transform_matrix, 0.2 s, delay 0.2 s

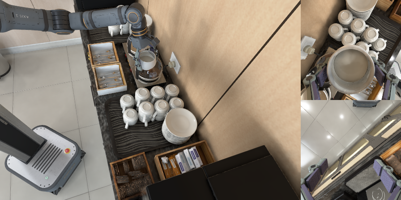R 641 -216 261, 0 0 -100, 0 100 0, 106. L 573 546 272, 36 -10 -93, -26 -97 0, 87. Camera 799 -9 943, -15 49 -86, 89 45 10
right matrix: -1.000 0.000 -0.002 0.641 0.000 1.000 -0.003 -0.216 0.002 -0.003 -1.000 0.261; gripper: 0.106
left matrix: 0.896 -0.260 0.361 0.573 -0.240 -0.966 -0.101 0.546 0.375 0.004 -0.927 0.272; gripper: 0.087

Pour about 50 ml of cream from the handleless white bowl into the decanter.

right matrix: -1.000 0.000 -0.001 0.641 0.000 1.000 -0.002 -0.216 0.001 -0.002 -1.000 0.261
left matrix: 0.895 -0.260 0.361 0.573 -0.240 -0.966 -0.101 0.546 0.375 0.004 -0.927 0.273; gripper: 0.074
